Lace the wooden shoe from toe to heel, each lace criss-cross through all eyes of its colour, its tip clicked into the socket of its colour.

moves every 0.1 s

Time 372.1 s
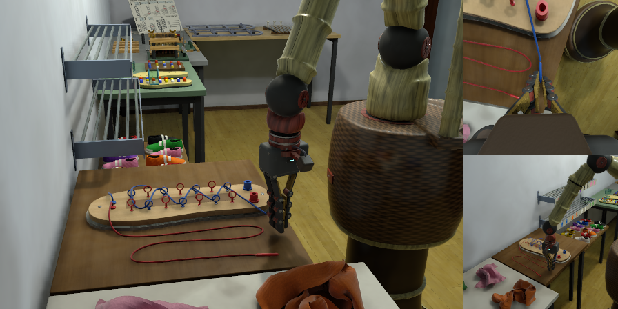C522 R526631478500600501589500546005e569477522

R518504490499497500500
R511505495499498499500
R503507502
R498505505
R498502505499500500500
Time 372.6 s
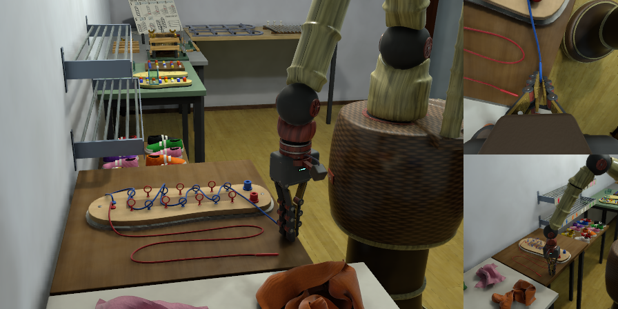C522 R531635476500600501587499549005e569479520

hold
hold
hold
R500498501500500500510
hold
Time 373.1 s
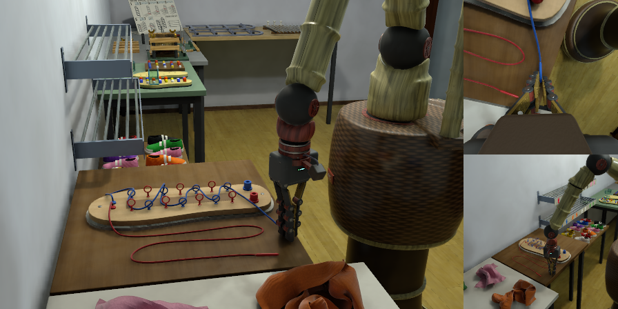C522 R530635476500600500587500549005e569479521

hold
hold
hold
hold
hold
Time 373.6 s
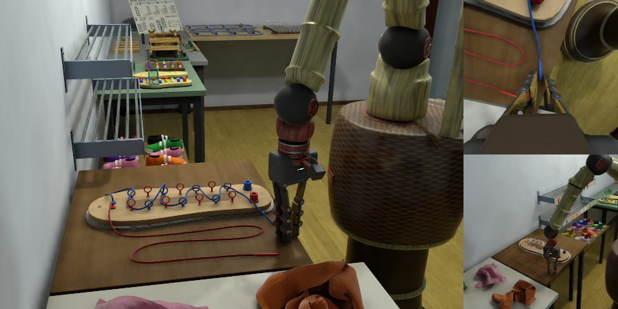C522 R530635476500600500587500549016e569479521

R498496506
R494494513
R489494522
R486497527
R487498525
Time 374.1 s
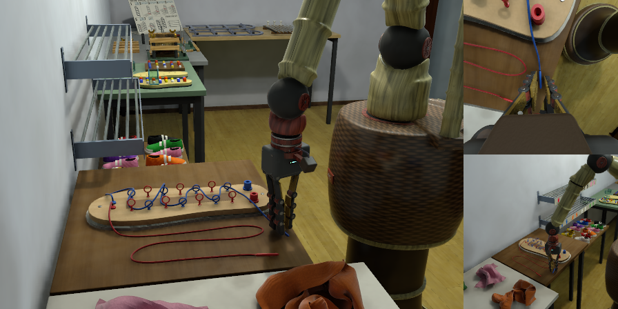C522 R526633483500600500587500549016e567477525

R491498518
R496498509
R499499504
hold
hold
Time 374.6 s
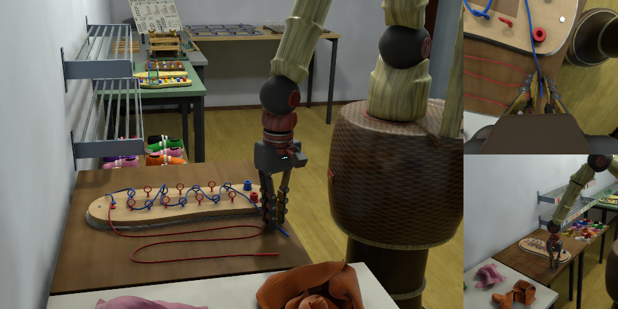C522 R524633488500600500587500549016e566477527

hold
R501502502500501500500
R500506503500502500500
R500506503
hold
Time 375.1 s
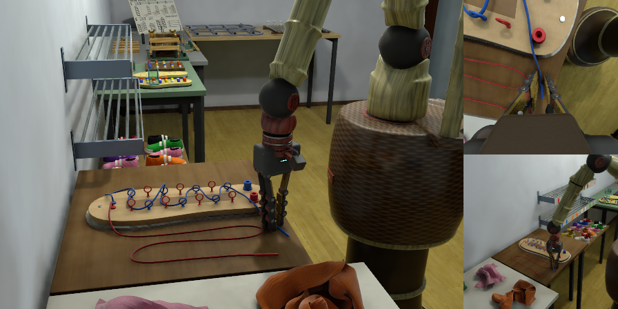C522 R523635488500600500588500547016e565478527

hold
R502500502500500500484
hold
hold
hold
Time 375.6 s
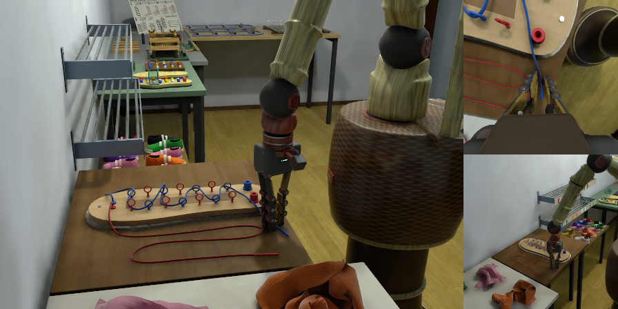C522 R523635488500600500588500547016e565478527

hold
hold
hold
R501499501
hold
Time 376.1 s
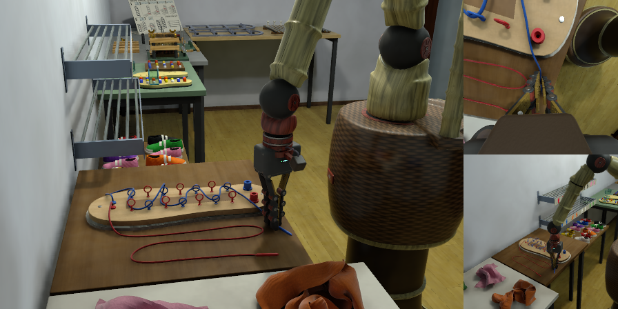C522 R523635489500600500588500547003e565478527

hold
R501495501499500500500
R500488501498500499500
R500475501496500498500
R500461502493500496500
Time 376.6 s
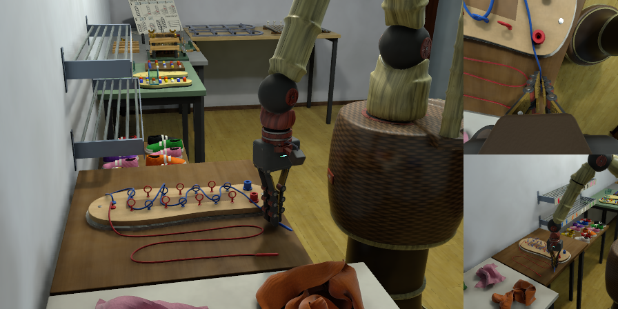C522 R523631489501600497588500547003e566475530

R500448501490500495500
R500439500489499493500
R501435496488498493500
R503435492488498492500
R504435489488497492500
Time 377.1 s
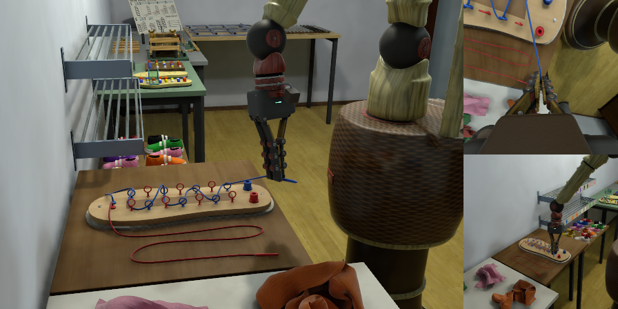C522 R524603488511597479587501549003e576461545

R505435488488497492500
R505435487488497492500
R506434487488497492500
R506434486488496492500
R506435486488496492500
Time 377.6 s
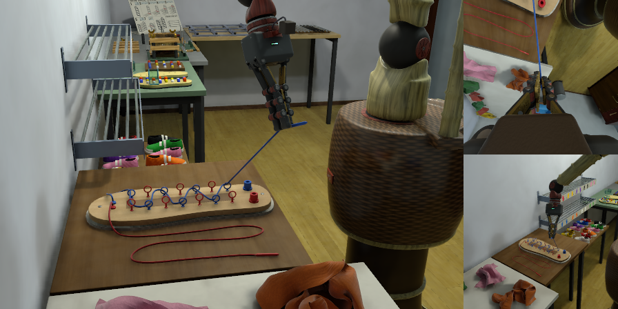C522 R526572482524589462585500553003e584454555

R507440485490497493500
R509445483492498494500
R512452482494499496500
R513460482
R512468484
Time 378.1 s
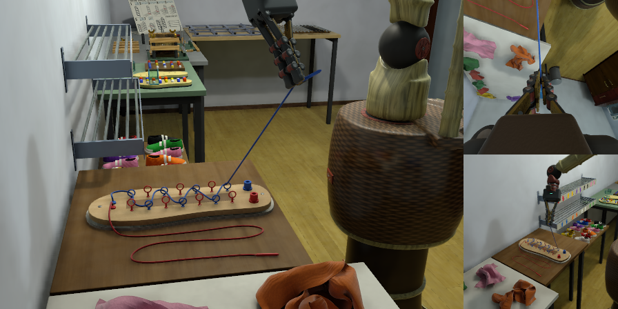C522 R530550475531583454583500556003e590450558

R510474486
R507482491
hold
hold
hold
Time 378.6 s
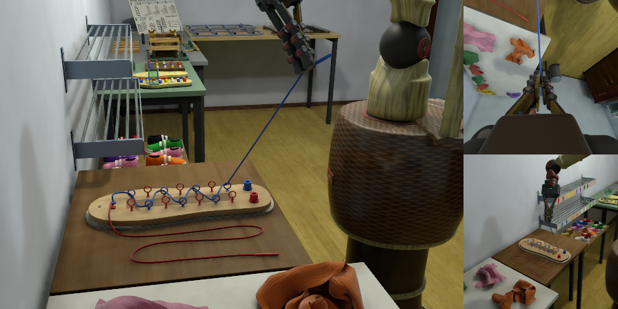C522 R532543470532582453583500556003e592449558

hold
hold
R500497509
R498496519501500501500
R496495536503501502500
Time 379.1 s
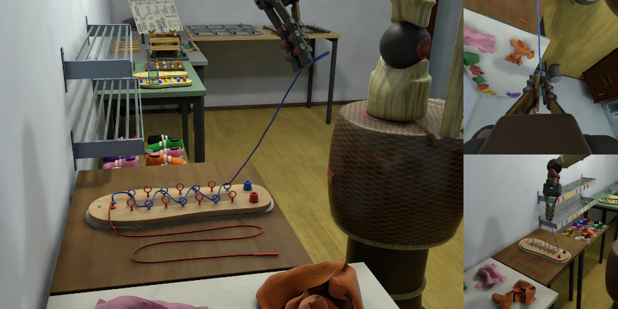C522 R532542475531583453583500556003e593448559

R493494549505502503500
R492493560506502504500
R491493564507502504500
R490494566508502504500
R490497566508502504500
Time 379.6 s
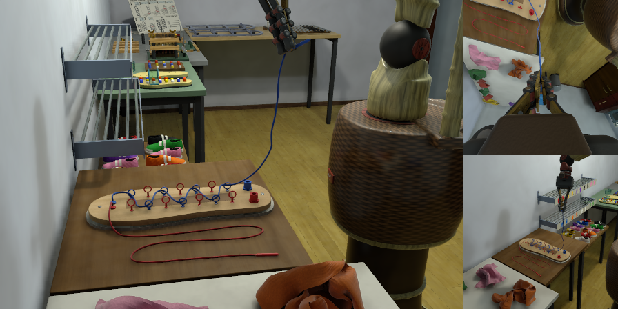C522 R527540505524588460585501552003e602446568

R490502566508502504500
R490508566509503505500
R491515565509503505500
R491520562509503505500
R491527560510503504500
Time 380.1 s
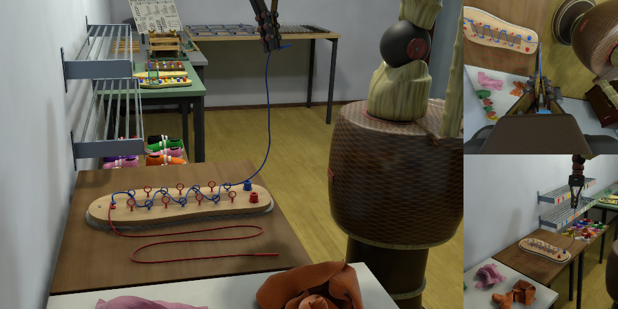C522 R522547536515594470588501548003e608445573

R491532557510504505500
R491538554510504505500
R492540552510504505500
R493542552511504504500
R492542551510505505500
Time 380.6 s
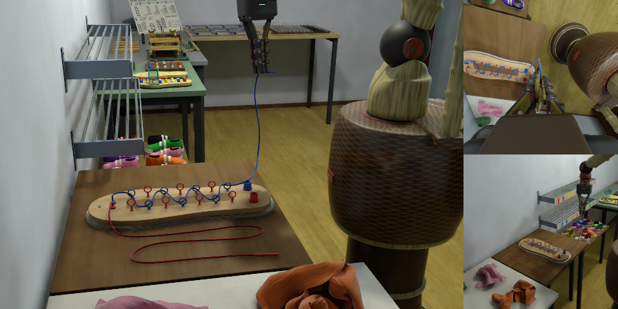C522 R518566562508599485591500541003e605447574

R492542549510505505500
R493540545511504505500
R494537534512504505500
R494532521512505505500
R495528506514507505500
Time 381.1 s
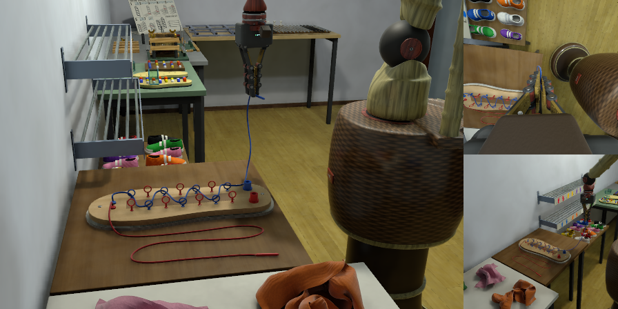C522 R514585579500600502594500533003e597450575

R495525493515508505500
R495524477518509506500
R495523463520510506500
R494524451523511506500
R493524445525512505500
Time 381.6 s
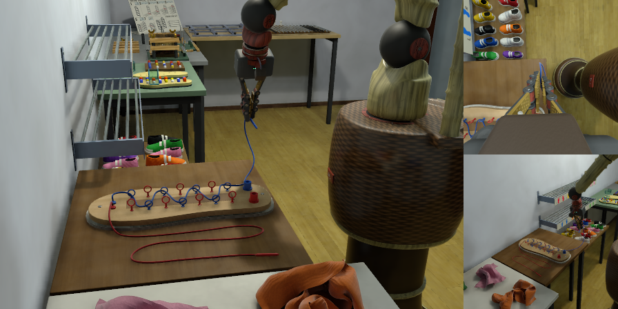C522 R511597563495593536599499516003e585456565

R493525443527512505500
R494524444528510504500
R497521451528506504500
R499517458527503503500
R500513468523501502500
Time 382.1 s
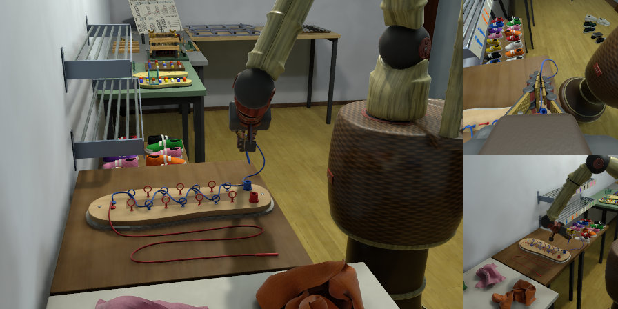C522 R508608537497565576600500504003e562479530

R500510475518500501500
R500507484513500500500
R501504490509500500500
R501501495
Re505518502
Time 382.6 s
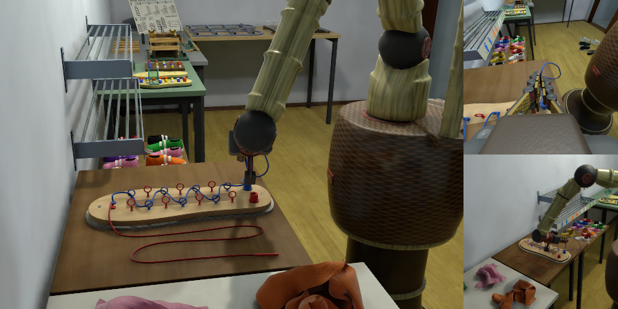C522 R508612529496550587600500504003e557494515

R501499501
Re505514505
Re504513504
Re503512503
hold
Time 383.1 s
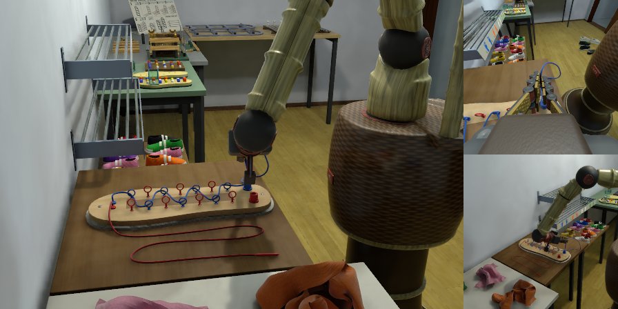C522 R508612529497550586600500504003e558496517

Re501509501
Re501509501
Re501509501
Re501509501
R500500501
R499504502
R498508502
R498509501
R499507498
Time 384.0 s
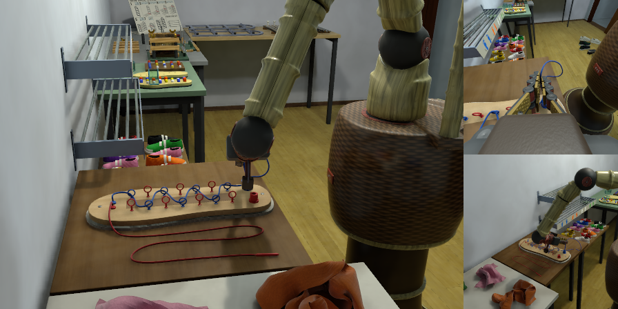C522 R507615529497550586600500504003e556498516

R502503496
R505500494
R506497491
R506496490
R506497490
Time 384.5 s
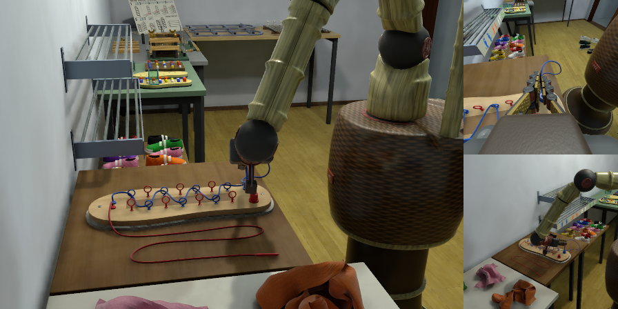C522 R509615525496550586600500504003e557499514

R505500492
R503503495500500500500
R502505499
hold
hold
hold
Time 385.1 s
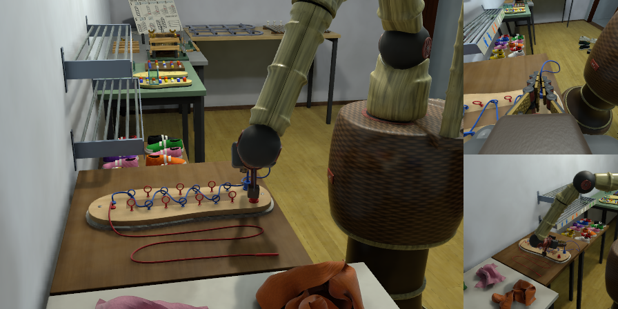C522 R510616523496550587600500504003e558501512

hold
R501501501499500500510
R501501501499500500509
hold
hold
hold
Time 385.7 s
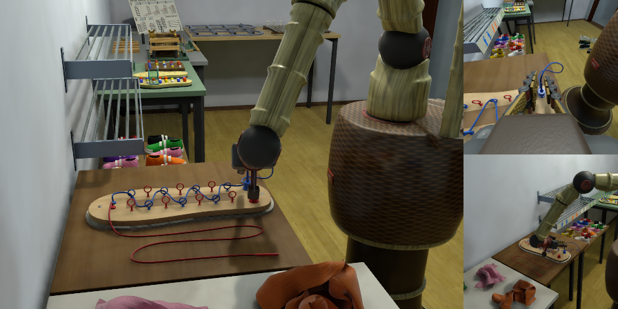C522 R509617523496550587600500504016e558501512

hold
hold
hold
hold
hold
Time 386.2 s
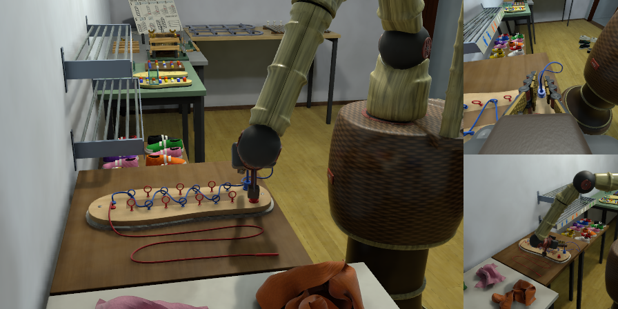C522 R510617523496550586600500504015e558501512

hold
hold
R501497502
R501496503
R501496503
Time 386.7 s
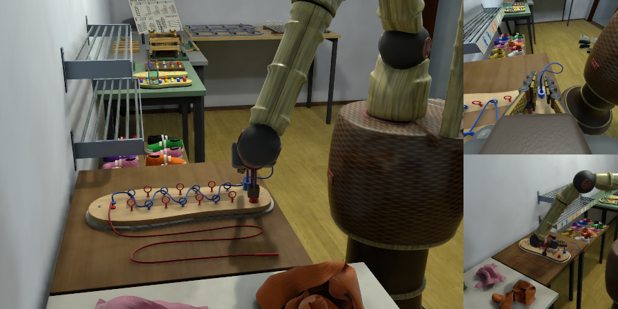C522 R510616523496550586600500504015e558500512

hold
R501498501
hold
hold
R501498501500500500485
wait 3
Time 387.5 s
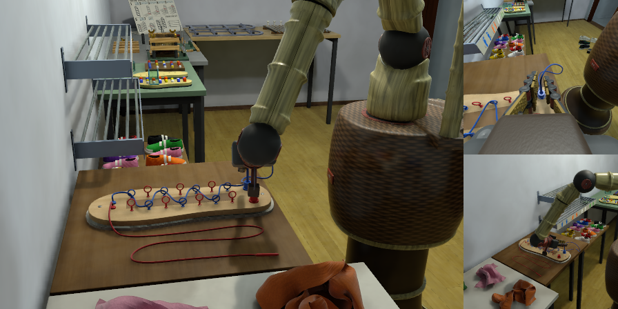C522 R510616524496550586600500504011e558500512

hold
hold
hold
hold
R502500501
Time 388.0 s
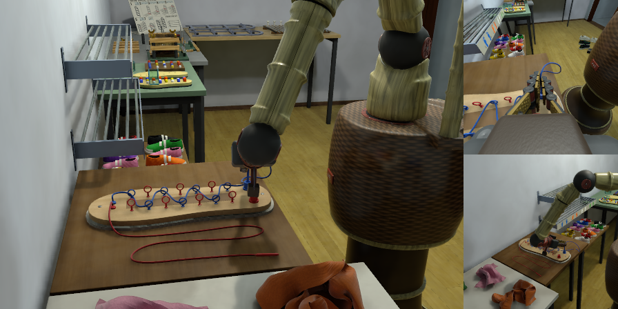C522 R509616524496550586600500504002e558500512

R502503501
R502505502
R501508502
R501510502
R501511502
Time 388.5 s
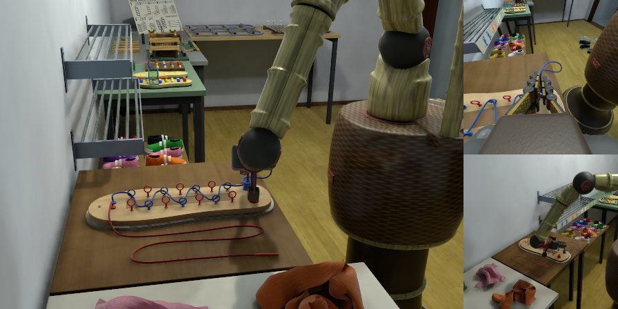C522 R509618524496549587600500504002e557502511

R502509502
hold
hold
hold
R502505503
R502502503
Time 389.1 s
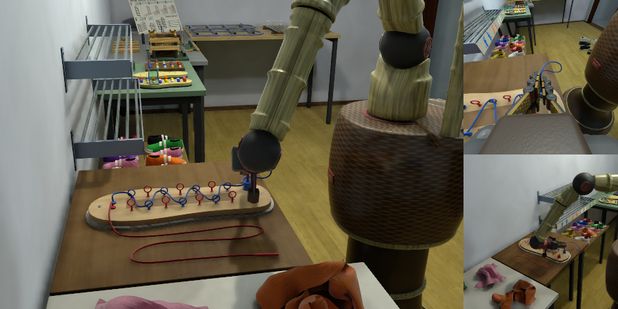C522 R509618523496549587600501504002e557503511

R502499503
R502496502
hold
hold
hold
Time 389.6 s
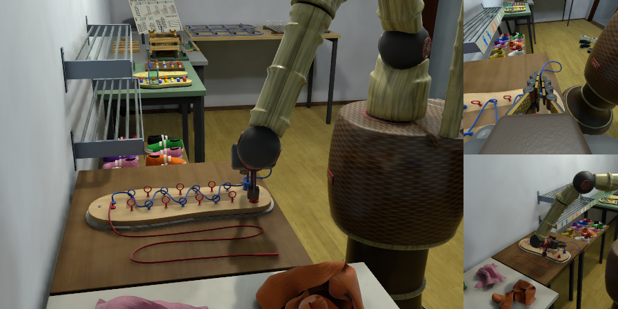C522 R509618523496550586600500504002e558501512

R502498502500500500513
hold
hold
hold
R501498501
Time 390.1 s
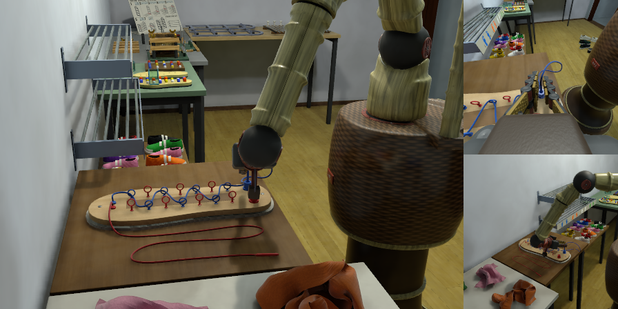C522 R510617524496550586600500504013e558501512

hold
hold
hold
hold
hold
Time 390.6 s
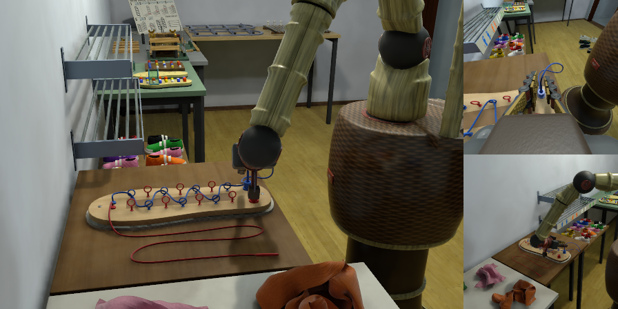C522 R510617524496550586600500504015e558501512

hold
hold
hold
R501493494
R501488487
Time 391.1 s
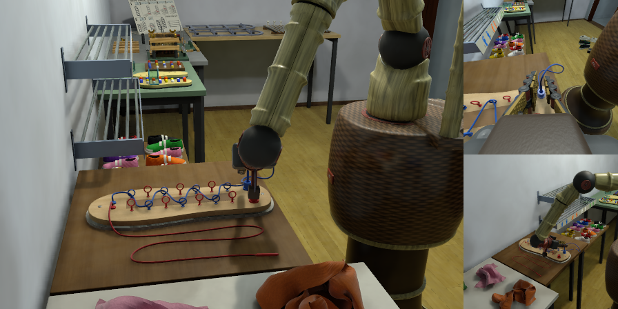C522 R510617523496550587600500504015e558501512

R502485481498500500500
R502486480496499500500
R502488480491496499500
R501490479485493498500
R501490475477490497500
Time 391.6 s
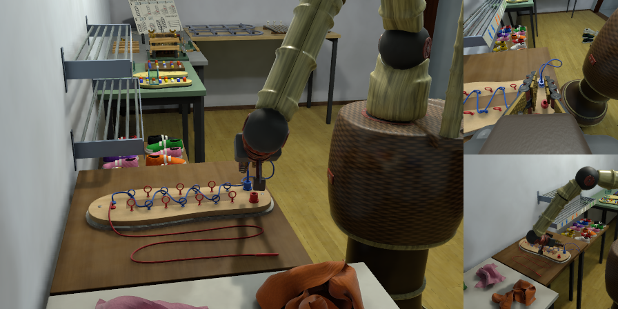C522 R510611513493560580600500509015e563494512

R501489470472488496500
R502489466470487494500
R501490465469487492500
R499491466470487491500
R498491468471487490500
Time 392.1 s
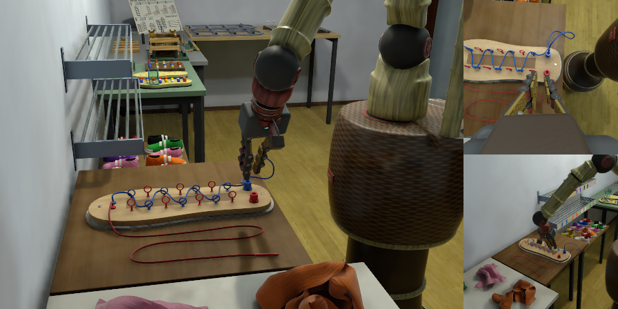C522 R510607496487591539595500531015e573476527

R499494470475486490500
R499497472480485491500
R500504474486481492500
R500509472491475494500
R500517469494466495500
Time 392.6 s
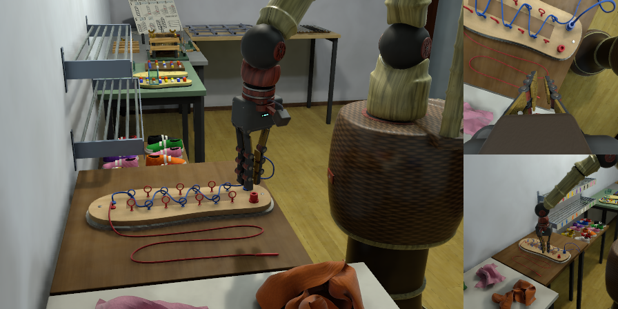C522 R509607481494600508580500559015e572473532

R501523466496459496500
R501526464497455496500
R501525464498455497500
R500522468498460497500
R500519474498467498500
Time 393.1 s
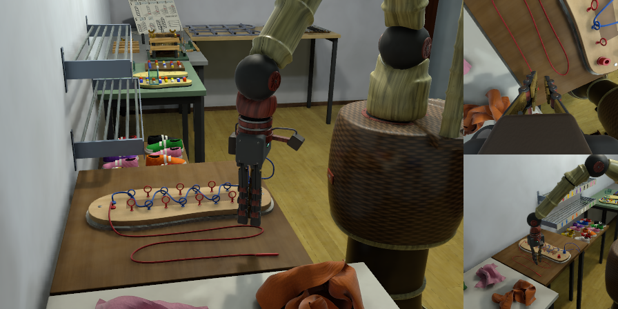C522 R509620463498600501521499598015e566483521

R501519482499476498500
R501519489499484499500
R501519495499492499500
R501516498499497500500
R501509501
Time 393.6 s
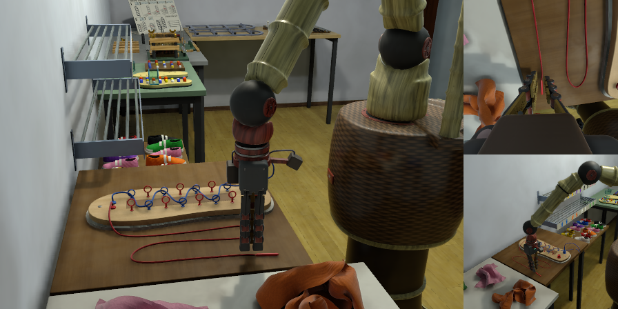C522 R509630457500600500495500600015e562490515

R501502501
hold
hold
hold
R501503501
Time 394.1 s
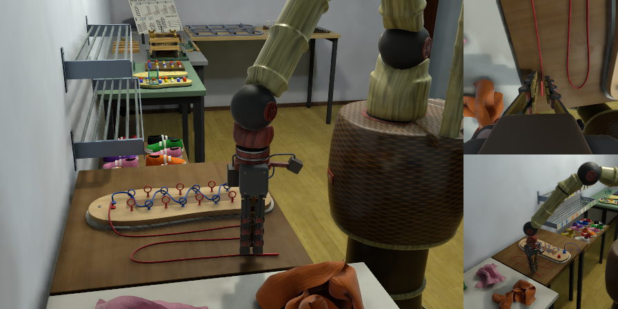C522 R509631457500600500495500600015e562491515

R501508502
R501511503
R501510503500501500500
hold
R501501501
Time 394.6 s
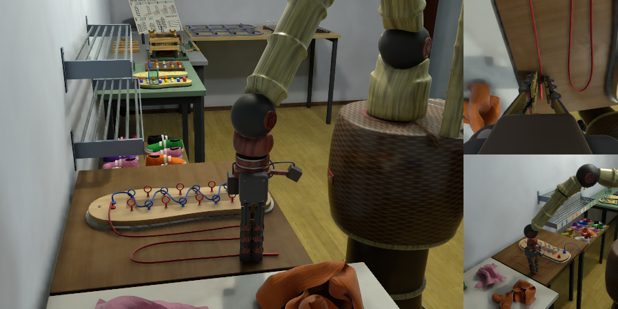C522 R509635458500600500496500600015e560493514

hold
hold
R501501502500500500492
R501501502500500500492
R501501502500500500492
hold
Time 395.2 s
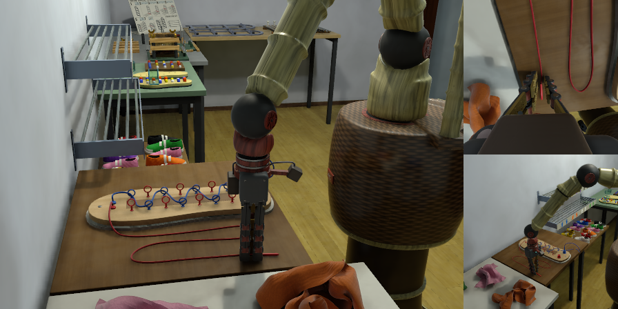C522 R509635458500600500496500600015e561493514

hold
R501501502500500500494
R502500502500500500495
hold
hold
